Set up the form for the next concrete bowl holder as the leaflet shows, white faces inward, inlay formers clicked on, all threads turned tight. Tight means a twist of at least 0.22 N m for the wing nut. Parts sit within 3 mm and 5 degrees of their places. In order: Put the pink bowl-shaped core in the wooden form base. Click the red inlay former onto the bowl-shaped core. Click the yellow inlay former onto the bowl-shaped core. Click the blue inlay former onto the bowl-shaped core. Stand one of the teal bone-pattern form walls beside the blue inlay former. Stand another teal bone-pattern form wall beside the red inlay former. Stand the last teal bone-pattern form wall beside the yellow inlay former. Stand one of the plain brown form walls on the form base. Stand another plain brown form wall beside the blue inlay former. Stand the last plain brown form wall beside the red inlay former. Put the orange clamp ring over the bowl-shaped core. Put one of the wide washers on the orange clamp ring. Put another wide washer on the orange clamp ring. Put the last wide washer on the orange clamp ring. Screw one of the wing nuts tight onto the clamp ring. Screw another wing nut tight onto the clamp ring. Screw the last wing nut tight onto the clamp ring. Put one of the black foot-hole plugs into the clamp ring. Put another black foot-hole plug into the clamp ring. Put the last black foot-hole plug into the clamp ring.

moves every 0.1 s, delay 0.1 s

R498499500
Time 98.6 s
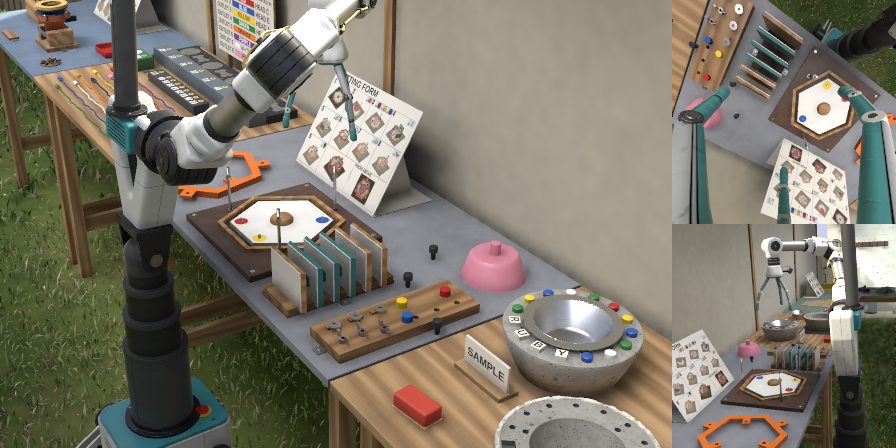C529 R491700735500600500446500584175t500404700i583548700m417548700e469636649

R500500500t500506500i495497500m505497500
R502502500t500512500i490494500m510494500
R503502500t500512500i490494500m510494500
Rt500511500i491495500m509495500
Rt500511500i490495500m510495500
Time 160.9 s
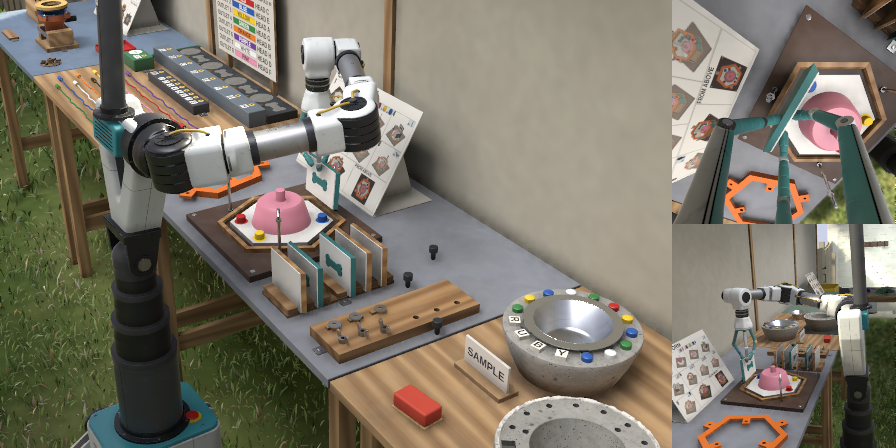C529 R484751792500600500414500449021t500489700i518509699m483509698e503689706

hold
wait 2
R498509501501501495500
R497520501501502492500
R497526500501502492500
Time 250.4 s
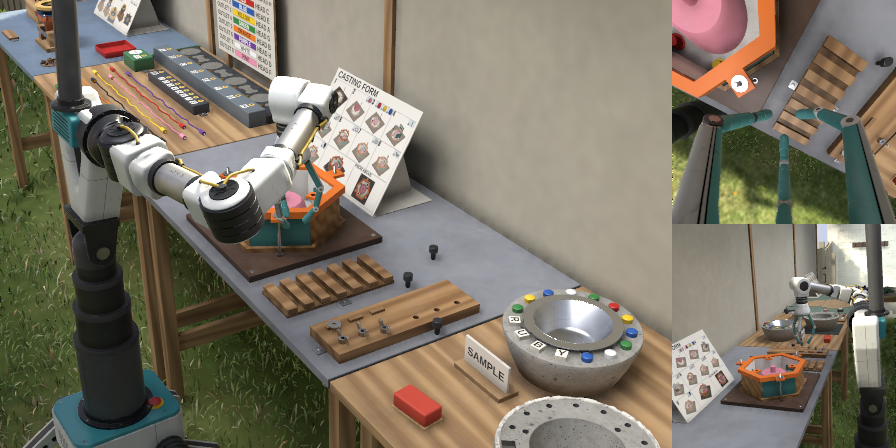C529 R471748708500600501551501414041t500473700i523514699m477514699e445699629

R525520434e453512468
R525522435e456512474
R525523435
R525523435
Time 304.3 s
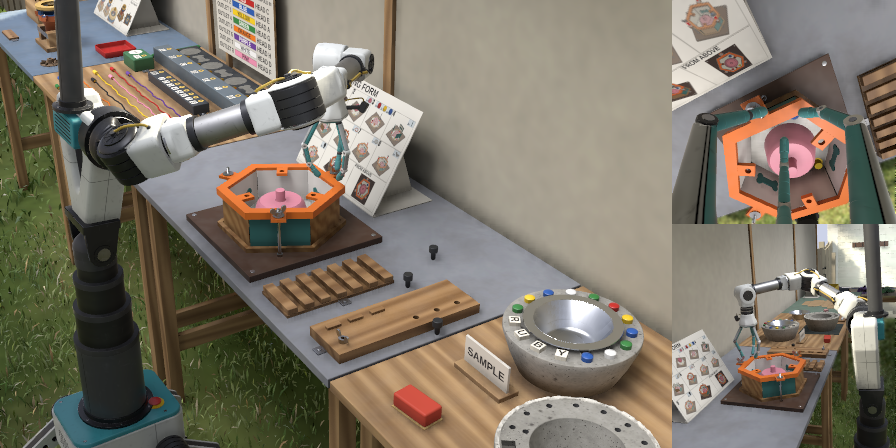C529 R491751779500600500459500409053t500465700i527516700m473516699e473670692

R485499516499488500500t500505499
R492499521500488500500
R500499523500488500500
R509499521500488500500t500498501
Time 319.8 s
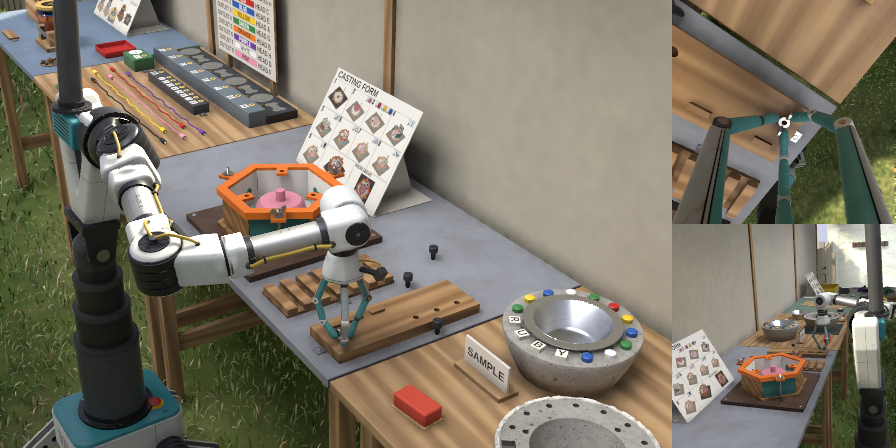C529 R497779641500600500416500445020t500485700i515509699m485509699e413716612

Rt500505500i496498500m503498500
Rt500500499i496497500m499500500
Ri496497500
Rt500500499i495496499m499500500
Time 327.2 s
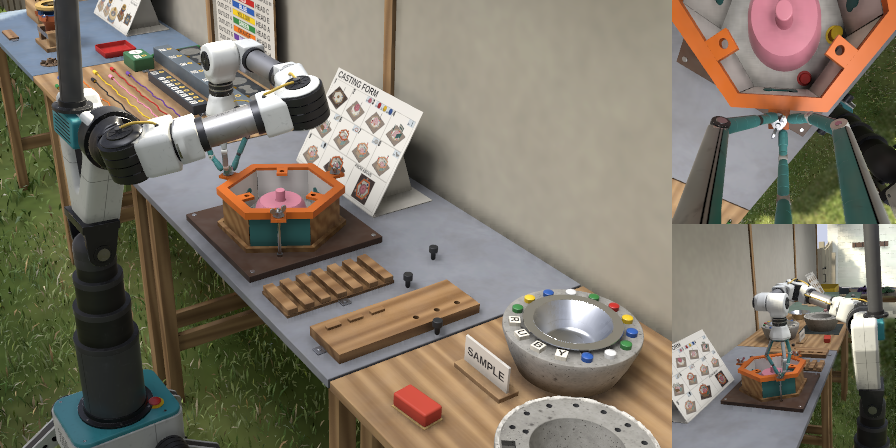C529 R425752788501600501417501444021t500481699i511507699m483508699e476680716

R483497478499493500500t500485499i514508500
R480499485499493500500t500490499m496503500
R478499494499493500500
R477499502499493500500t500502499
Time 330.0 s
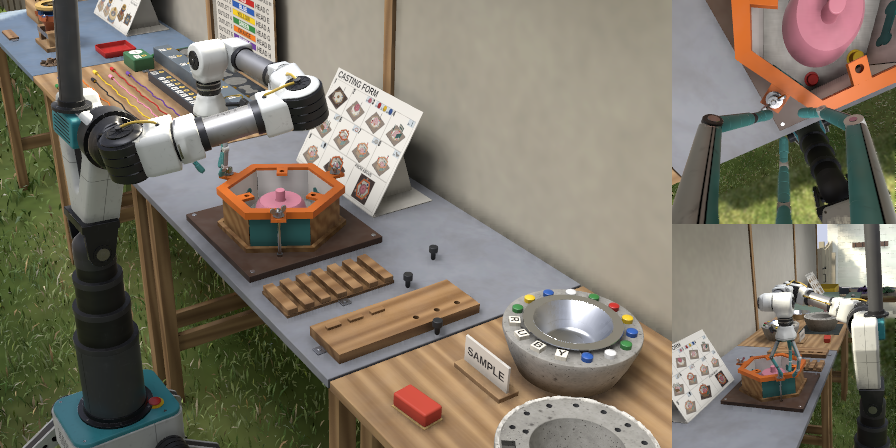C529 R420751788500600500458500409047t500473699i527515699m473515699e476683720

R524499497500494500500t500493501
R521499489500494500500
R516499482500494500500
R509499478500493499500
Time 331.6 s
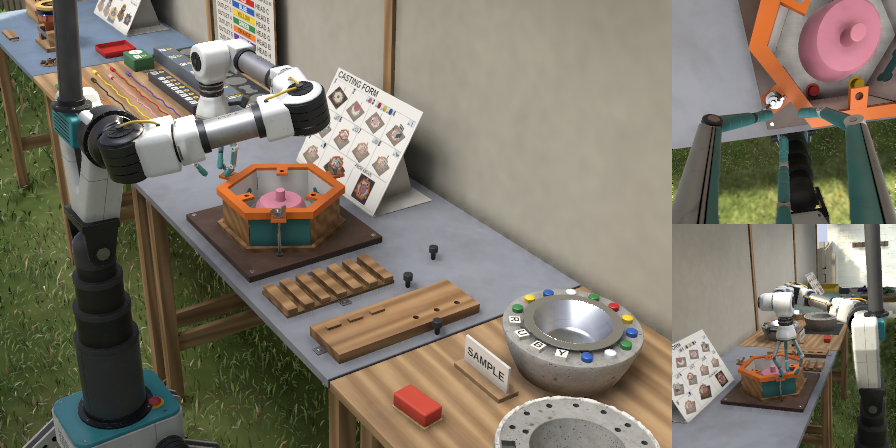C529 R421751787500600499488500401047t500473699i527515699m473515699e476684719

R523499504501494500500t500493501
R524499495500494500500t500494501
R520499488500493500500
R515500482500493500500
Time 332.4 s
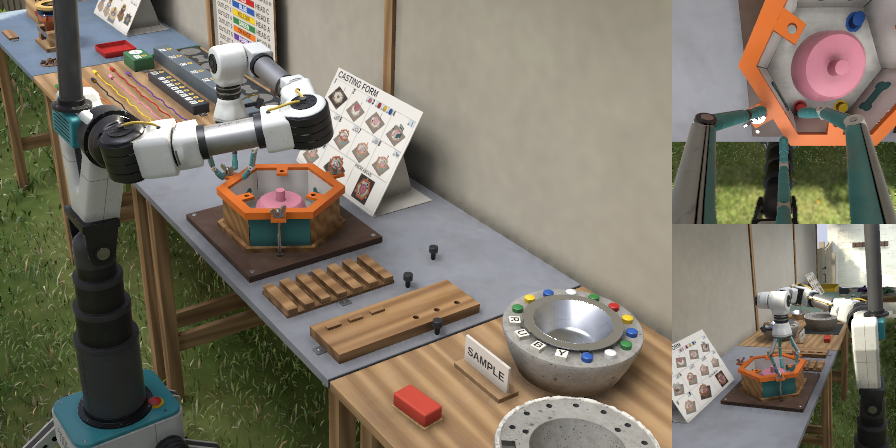C529 R430752780500600500502500400054t500463700i527515699m473515699e478687707

R479499493499493500500t500507499e500497503
R477499501499493500500t500506499
R479499510500493500500t500504500
R484499518500493500500
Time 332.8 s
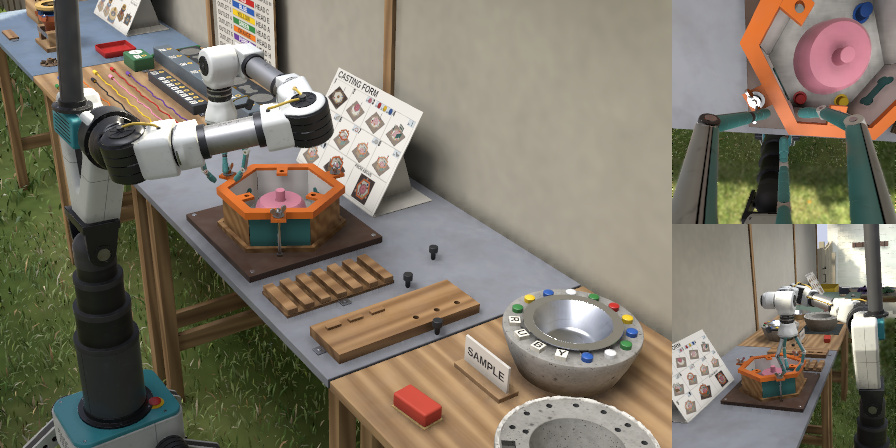C529 R425752778500600500509500400048t500471699i527515699m473515699e478686708

R491499522500493500500t500499501
R500499524500493500500t500496501
R508499522500493500500t500495501
R516499518500493500500t500493501
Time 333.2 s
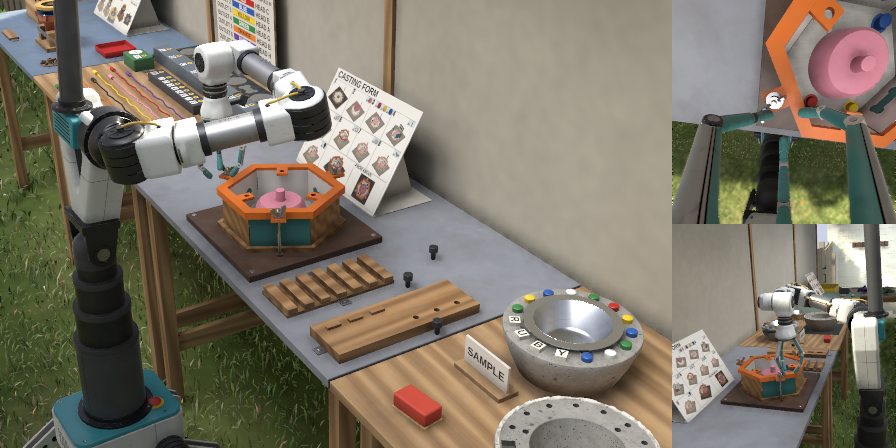C529 R422752785500600500517500401046t500474699i527515699m473515699e477686716

R521499511500493500500t500493501
R524500503500494500500
R523500494501494500500t500496500
R519500486500494500500t500499500
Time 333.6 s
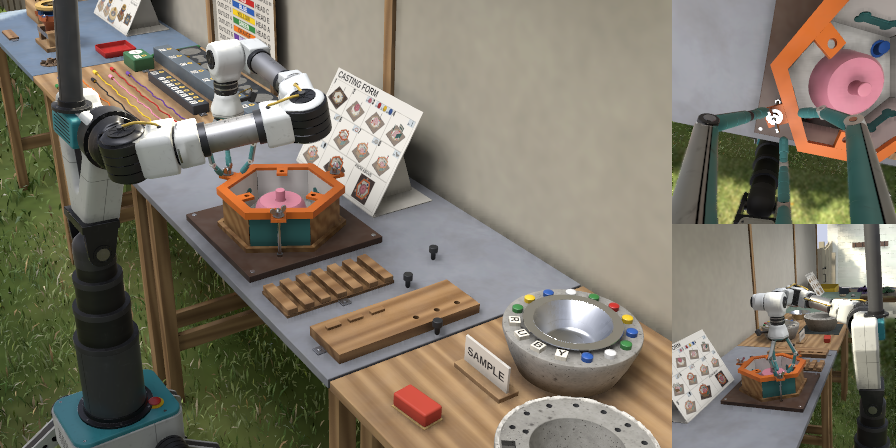C529 R429752788500600500525500403052t500466700i527515699m473515699e477687716

R512499481500493499500t500501500
R504499478500493499500t500503500
R497499489t500505499
R492500510500497500500t500507499
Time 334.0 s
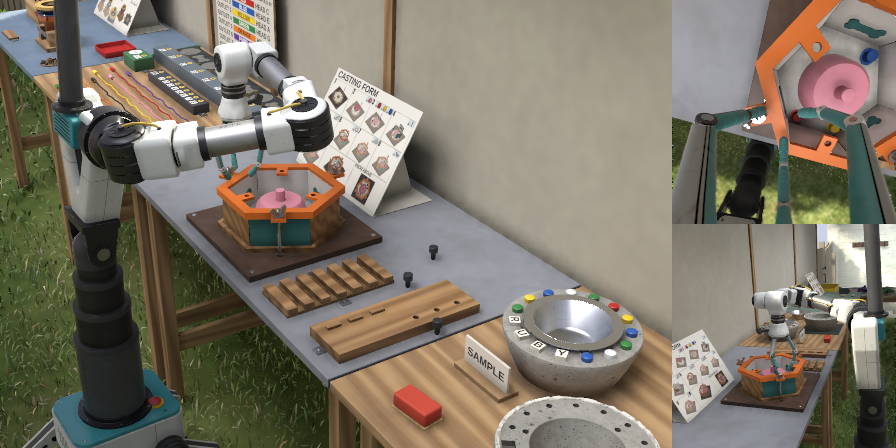C529 R433752782500600500532500405054t500463700i527515699m473515699e478689708

R484500529t500507499e496495533
R474500540t500505499
R472499535t500501500
R479499522t500499500
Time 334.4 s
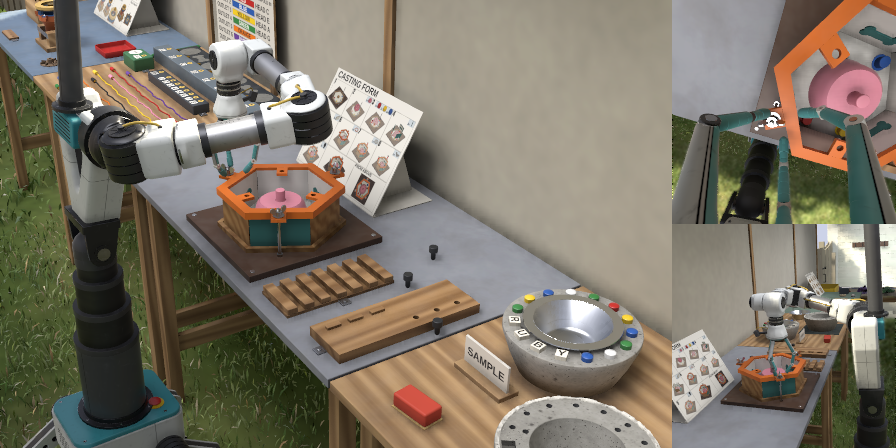C529 R427752792500600500534500406049t500470699i527515699m473515699e477687720

R489499509
hold
hold
hold
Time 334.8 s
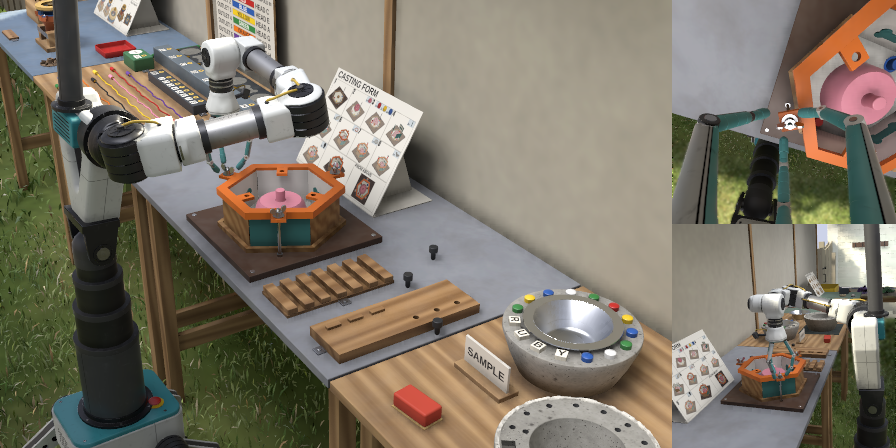C529 R425752794500600500534500406050t500469699i527515699m473515699e476687723

R499499501500502500500t500502500i498499500m502499500
R499500501500504500500t500504500i496498500m504498500
R499500501500510500500t500504500m504498500
R500500501500517500500t500504500i497498500m504498500
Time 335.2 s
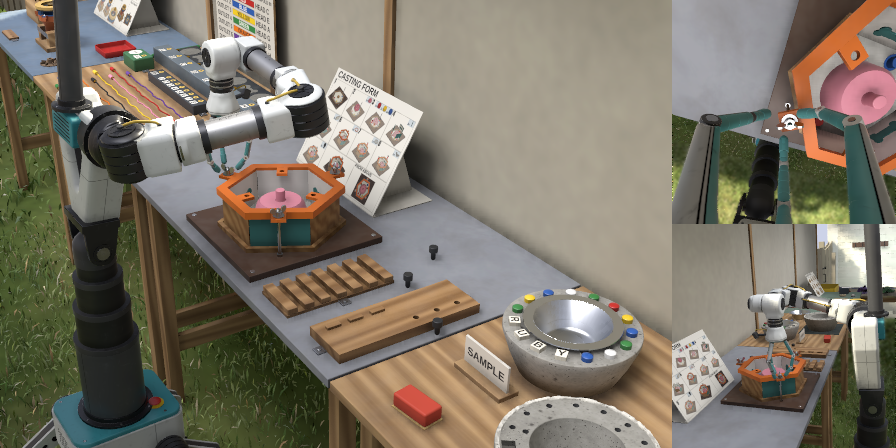C529 R425752794500600500530500404042t500473699i524514699m476514699e476687723

R501499500500527500500t500504500i497498500m504498500
R502499500500536500500t500504500i497498500m504498500
R503499500500542500500t500501500i499500500m501499500
R503499500500545499500t500507499i492495498m509495498
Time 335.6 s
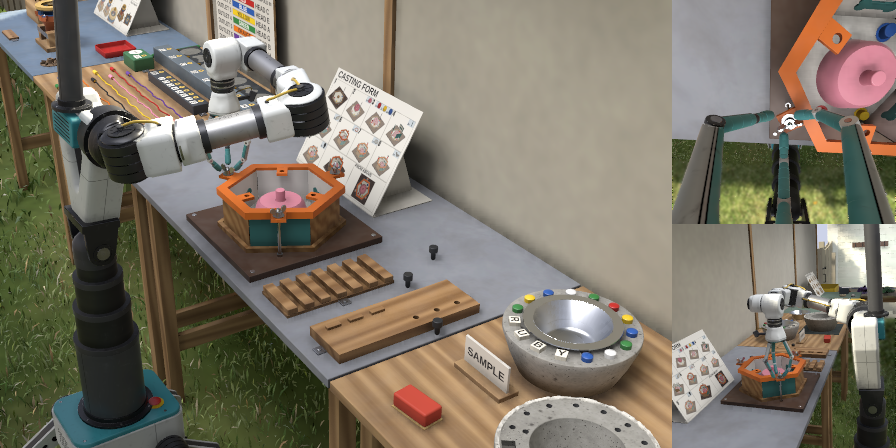C529 R426752794500600500494500400034t500477699i520512699m480511699e476686722

R503499499500546499500t500501500i499499500m501500500e499490494
R502499499500546500500t500504499i495497499m506497499
R502499498500546500500t500497501i502502502m499500501
R502499498500546500500t500498501i502503502
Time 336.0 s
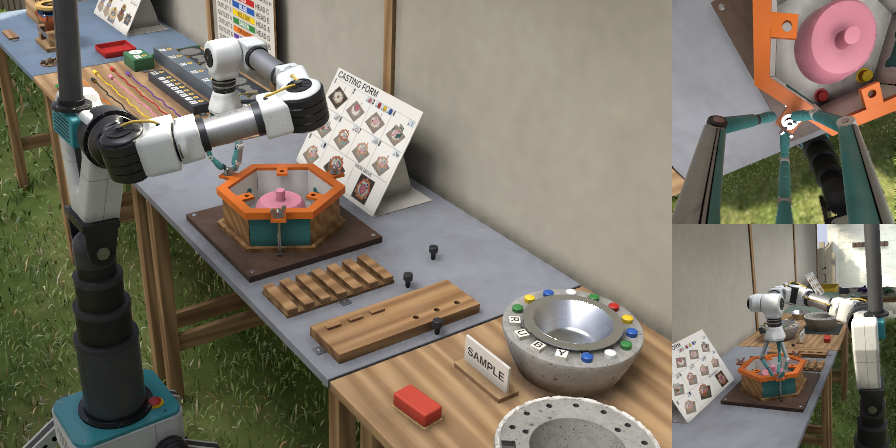C529 R427752794500600500451500413027t500480699i517509698m483511699e476683721

R502499497500546500500m498499501
R501499497500546500500i502504501m499499500
R500500496500546500500
R500499496500546500500m500498499e499490491
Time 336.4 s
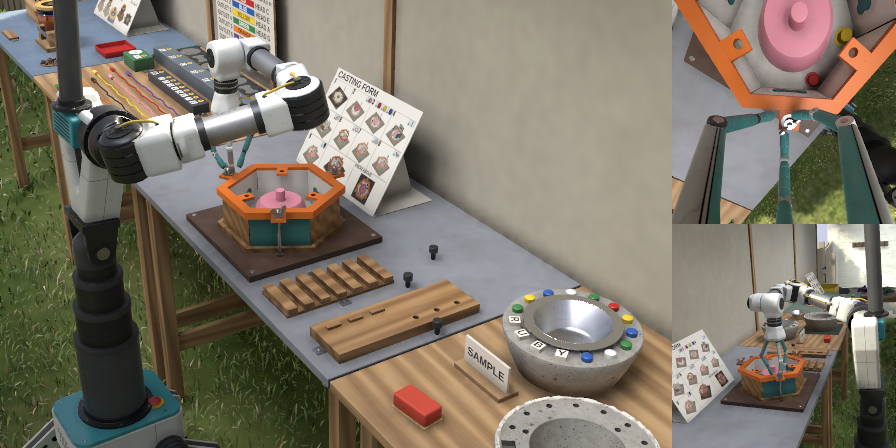C529 R428752793500600500411500455031t500478700i519509700m481512700e476681718

R499499496500546500500i501504500
R499499496500547500500i501505500m500497499
R498499496500547500500i501506500
R498499496500547500500
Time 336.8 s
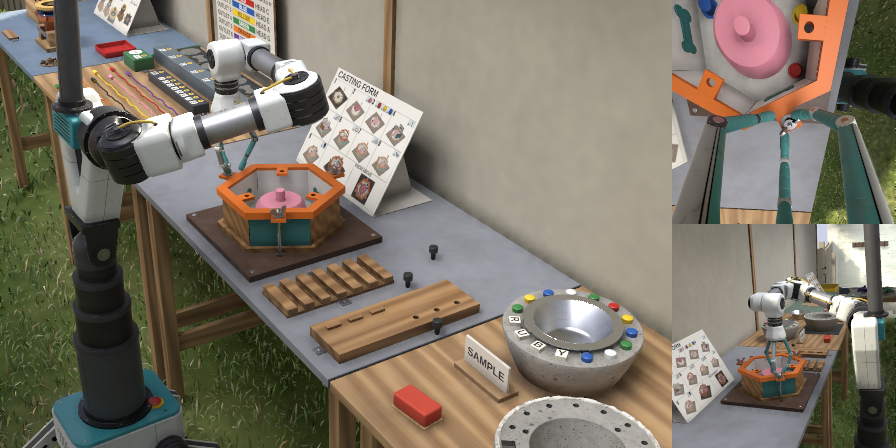C529 R428752792500600500400500499032t500478700i519508699m480513700e475678717

R497499497500546500500i500507501m501495499
R496499497500545500500i500508501m502494499
R496499498500537500500i500510501m502493499
R497499499500528500500i500511501m502491499
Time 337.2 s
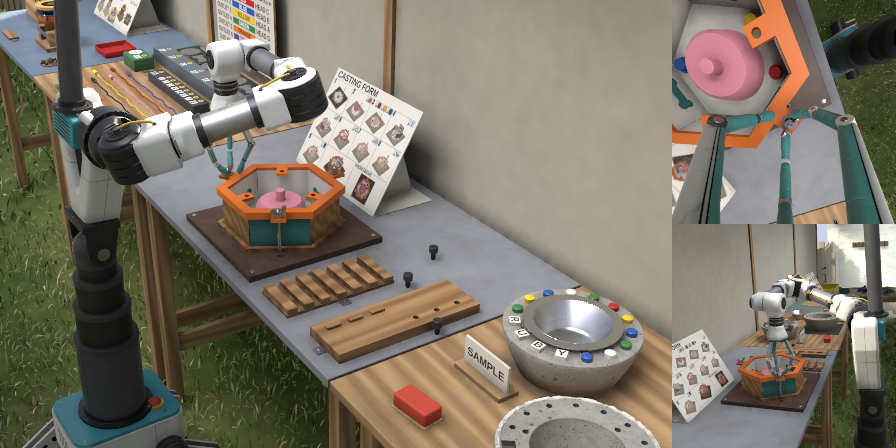C529 R428752790500600500412500548032t500478700i520506699m480515700e475675715

R497499500500520500500i500513501
R497499500500517500500m503489499
R499499501500495500500i499515502m503488499
Ri499516501m503487498
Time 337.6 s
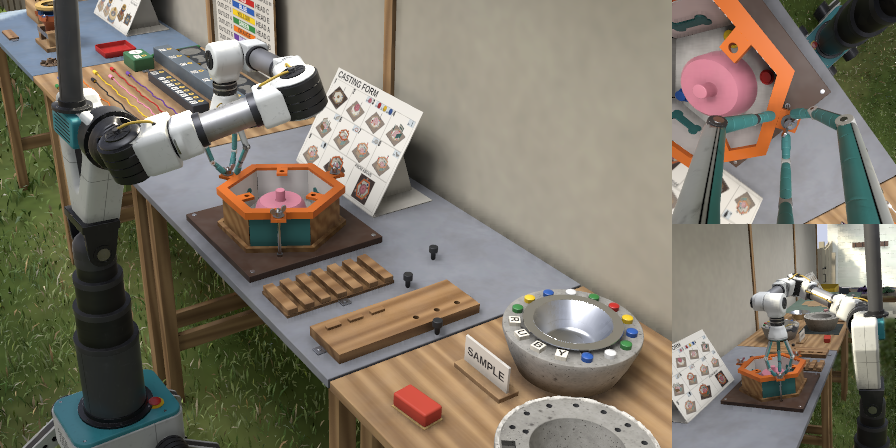C529 R428752790500600500425500567033t500478700i520506699m480516700e474674715

Ri499517502m503486498
Ri499517501m504487497
Rm504486497
R498499501500498500500t500495500i504519500m500489497
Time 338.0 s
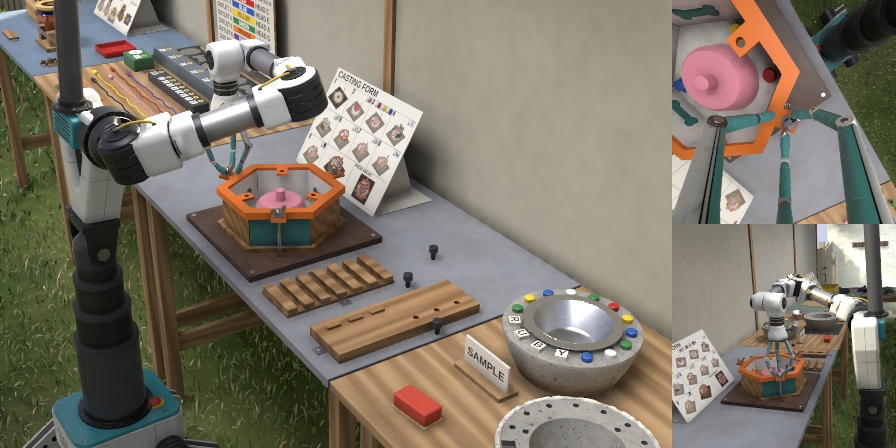C529 R428752790500600500419500558032t500478700i519508700m480514700e474675715

R498499501500492500500i505521500m498489497
R499494500500489499500i506521500
R500485499500491499500i505521501m498489498
R510479495500495499500m498490498
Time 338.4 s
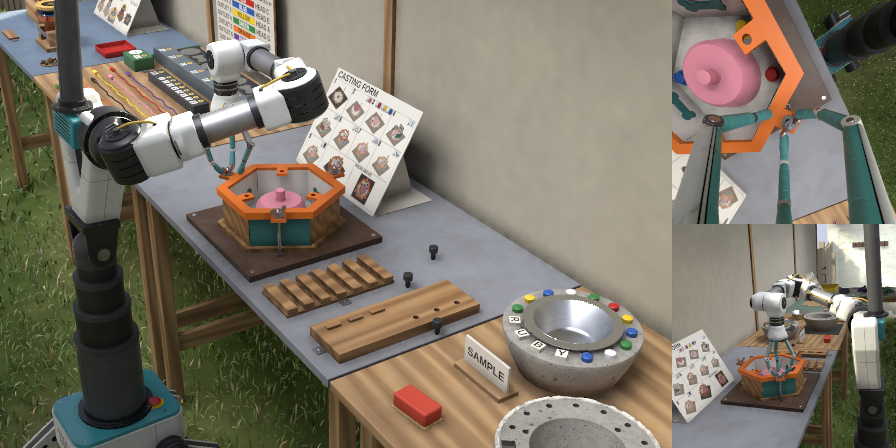C529 R428752790500600501414500551045t500473700i524523700m477512699e475675715

R530481487500497500500i500492500
R548487479500495500500i499485500m501504501
R558493473500492500500i498486500m500509502
R562498471499489500500i498493500m500509502
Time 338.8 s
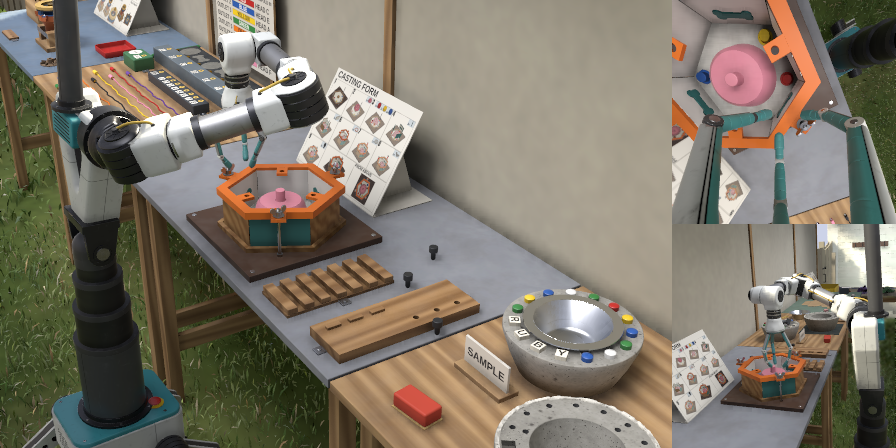C529 R438746786500600501411500546042t500473700i525518700m476507698e475675707

R563500472499486500500e501515451
R563502472499484499500e499515456
R563503473500482499500e497513458
R563503472500482499500
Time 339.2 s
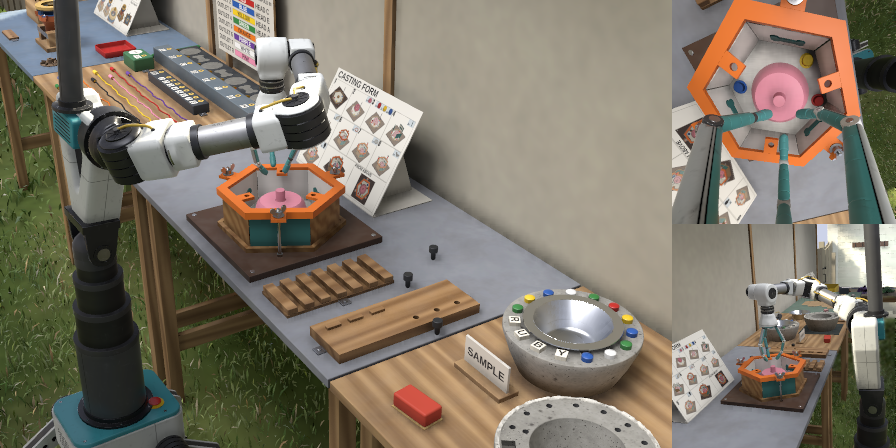C529 R459746776500600500405499531042t500473700i524514700m476513699e476680691

R563503472500481499500
R563503472499481499500
R563503472499481499500
R563503472499481499500
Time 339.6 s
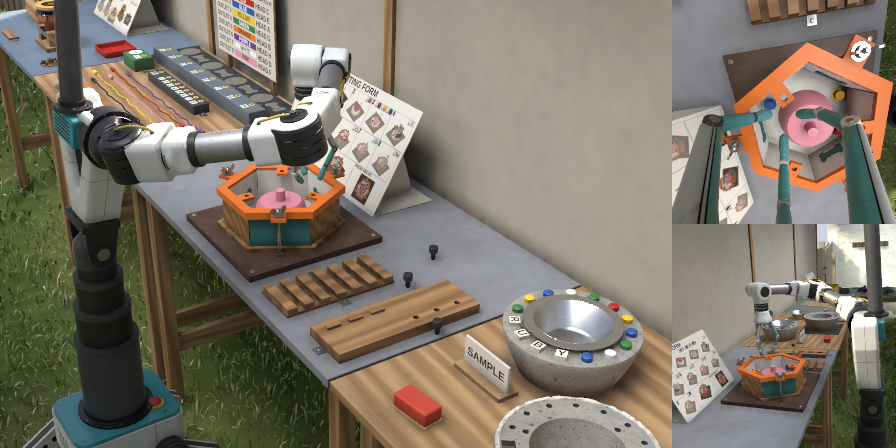C529 R480748767499600500401499511042t500473700i524514700m476513699e475684680

R563503472500481499500
R563504471500481499500
R563505471500481499500
R563506472500481499500e500504496
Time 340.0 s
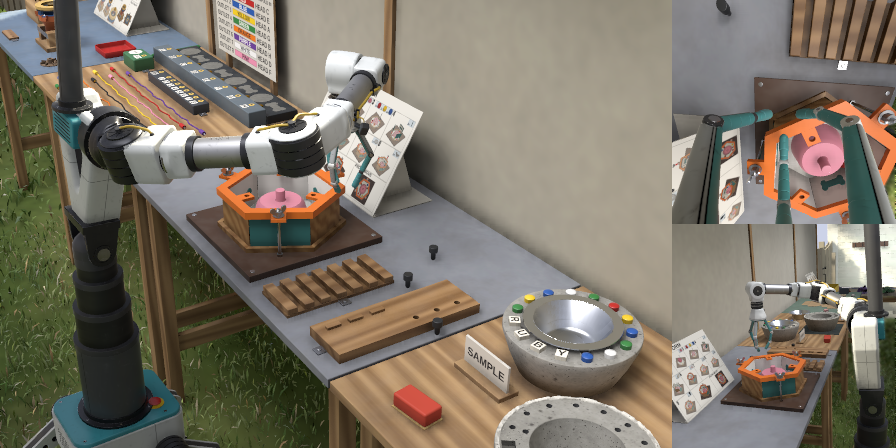C529 R504750756499600500401499486042t500473700i524514700m476513699e474689673

R563507472500481499500
R562509472500481498500
R562511472500481498500
R561515473500482498500
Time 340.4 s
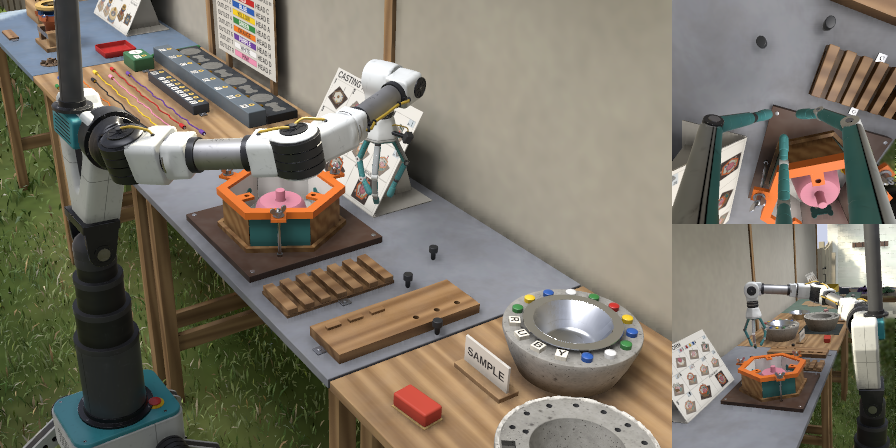C529 R523752748499600500405499468042t500473700i524514700m476513699e474689674

R560519473499483499500
R557525475499485499500
R552532477499488499500
R542536481500492498500
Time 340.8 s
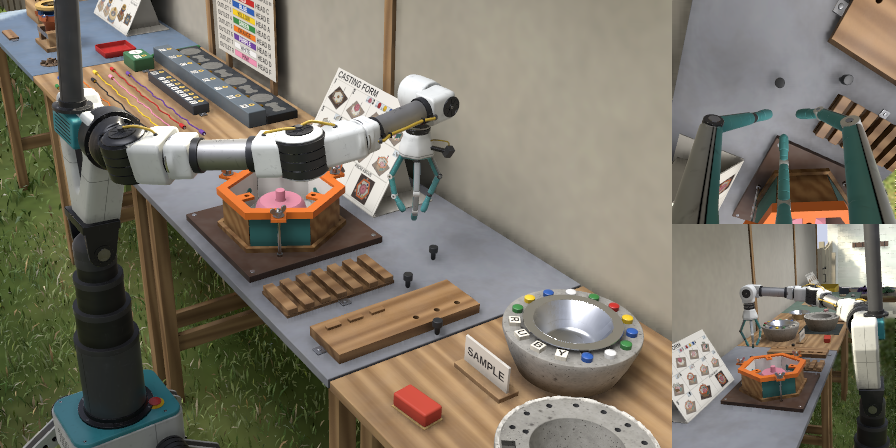C529 R545761738499600500414499450042t500473700i524514700m476513699e476693681

R528536487500495498500
R514528492
R505516497
hold
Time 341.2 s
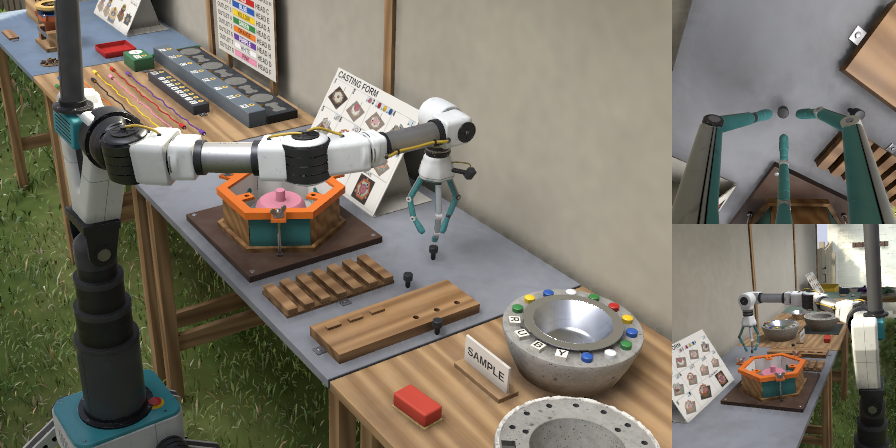C529 R552771734499600500416499446042t500473700i524514700m476513699e477698684

hold
hold
R498499500
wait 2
R498507501
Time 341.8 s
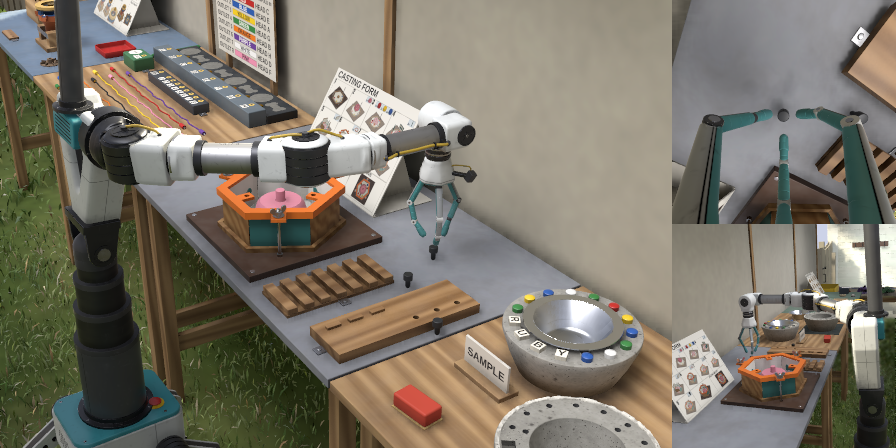C529 R553772734500600500416500446042t500473700i524514700m476513699e478698684

R498515501
R498522501
R499522501
R498516501
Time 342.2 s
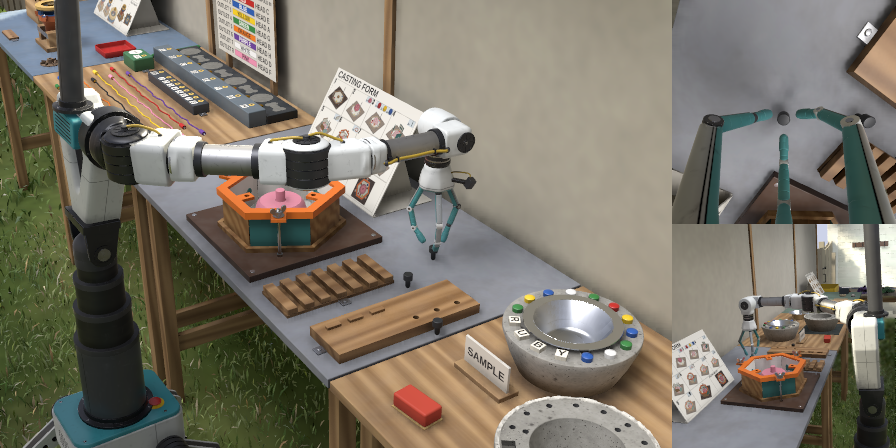C529 R553777735500600500416500446042t500473700i524514700m476513699e478700684

hold
hold
hold
hold
hold
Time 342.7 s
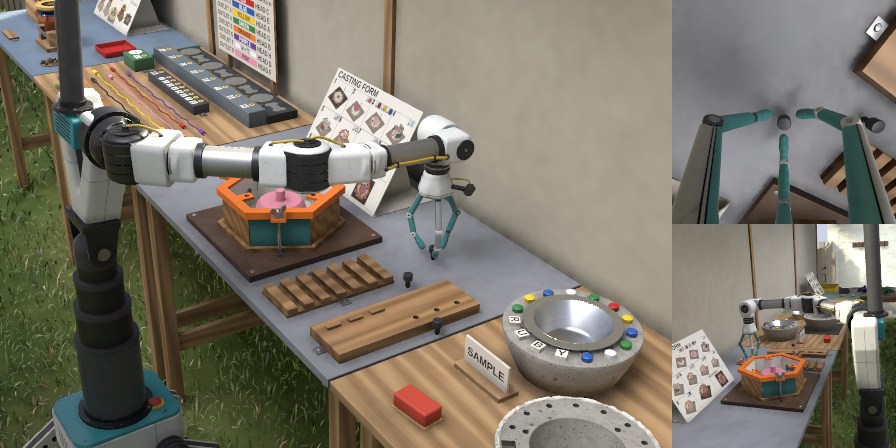C529 R553781735500600500416500446042t500473700i524514700m476513699e478702684

hold
R498497500
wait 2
Rt500506500i495497500m504498500
hold
Rt500506500i495497500m504498500
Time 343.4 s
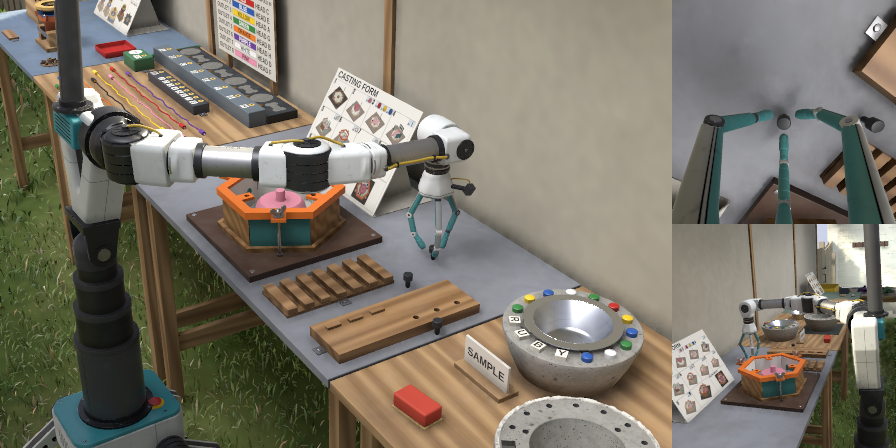C529 R553780735500600500416500446036t500476700i521512700m478512699e478702684

Rt500506500i495497500m504498500
Rt500506500i495497500m504498500
Rt500506500i495497500m504498500
Rt500506500i495497500m504498500
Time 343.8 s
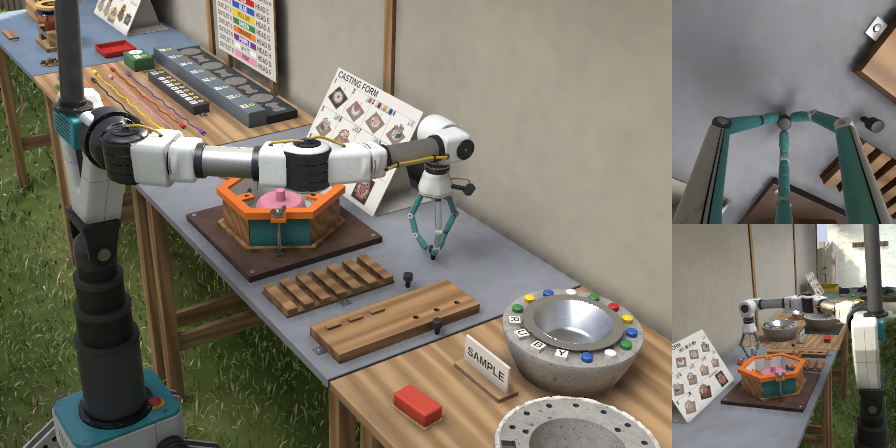C529 R553780735500600500416500446022t500484700i515509700m483510699e478702684

Rt500506500i495497500m504498500
Rt500503499i496497498m504498499
R498499500t500509496i488492494m512493495
Rt500515494i480488491m519488492
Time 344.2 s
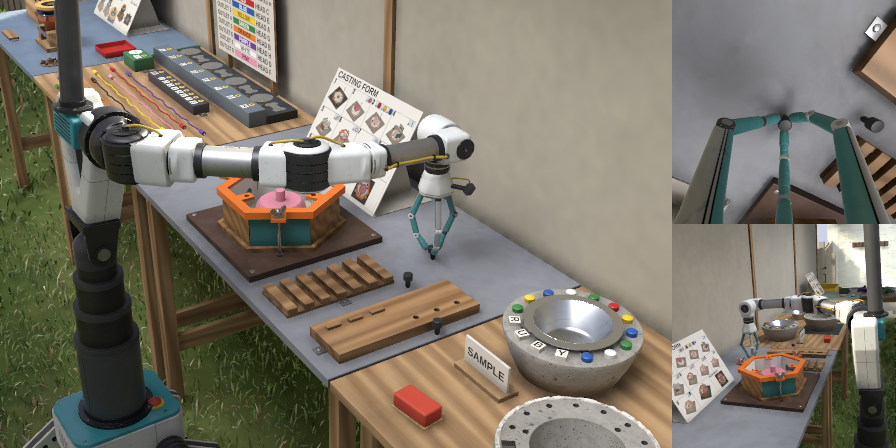C529 R553780735500600500416500446018t500487700i513508700m485509700e478702684

Rt500517493i479488491m521487491
R498493500t500516494
R498483500
R490469503
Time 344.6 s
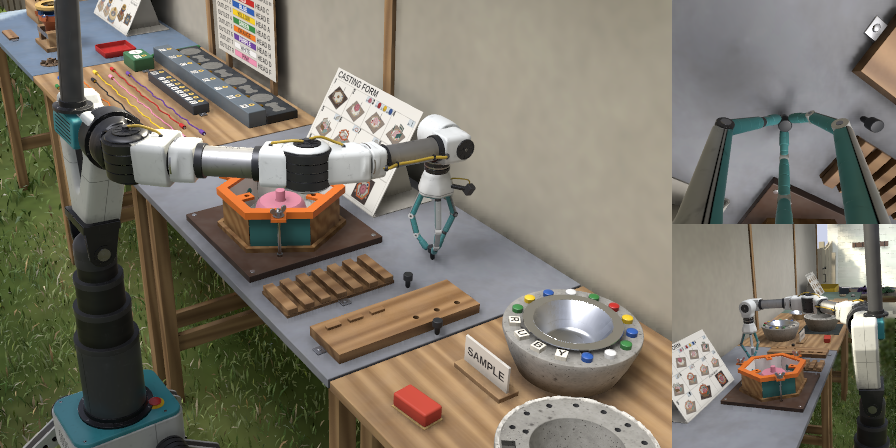C529 R553780735500600500416500446016t500488699i512507699m485509699e478702684

R478457508
R463453512
R452454516e493481477
R444460519500500501500e493482479
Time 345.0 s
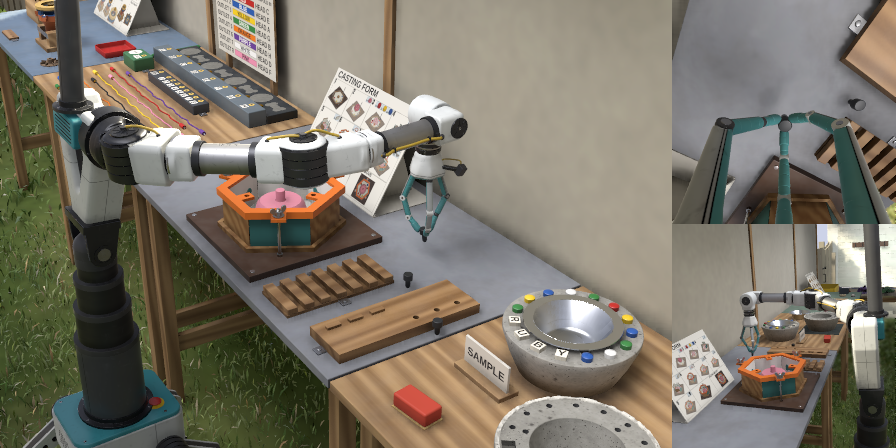C529 R546767737501600500416501446016t500489699i512507699m485509699e477697680

R439465521
R437469522
R435472522
R435474522
